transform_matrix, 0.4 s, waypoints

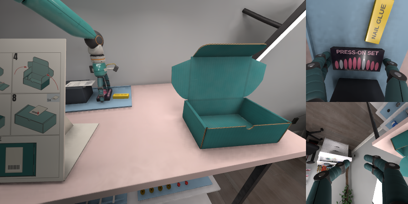R 492 -206 963, 70 0 -71, -1 100 -1, 33, tips 0 -26 146, 12 24 146, -12 25 147. L 387 625 828, -1 1 -100, -57 -82 -1, 126, tips 0 74 146, 12 -72 147, -12 -73 147. Base. Head 45 28. Camera 173 64 1063, 62 62 -47, 71 -71 0
right matrix: -0.711 -0.013 0.703 0.492 -0.013 1.000 0.005 -0.206 -0.703 -0.006 -0.712 0.963; gripper: 0.033; thumb: 0.000 -0.026 0.146; index: 0.012 0.024 0.146; middle: -0.012 0.025 0.147
left matrix: 0.825 -0.565 -0.006 0.387 -0.565 -0.825 0.014 0.625 -0.013 -0.009 -1.000 0.828; gripper: 0.126; thumb: 0.000 0.074 0.146; index: 0.012 -0.072 0.147; middle: -0.012 -0.073 0.147
base: 0.000 0.000 0.000
head: 0.785 0.488

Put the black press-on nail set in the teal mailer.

right matrix: -0.712 -0.013 0.702 0.492 -0.013 1.000 0.005 -0.206 -0.702 -0.006 -0.712 0.963; index: 0.012 0.025 0.146; middle: -0.012 0.025 0.146
left matrix: 0.825 -0.565 -0.006 0.386 -0.565 -0.825 0.014 0.624 -0.013 -0.008 -1.000 0.824; gripper: 0.114; thumb: 0.000 0.068 0.145; index: 0.012 -0.064 0.147; middle: -0.012 -0.064 0.147
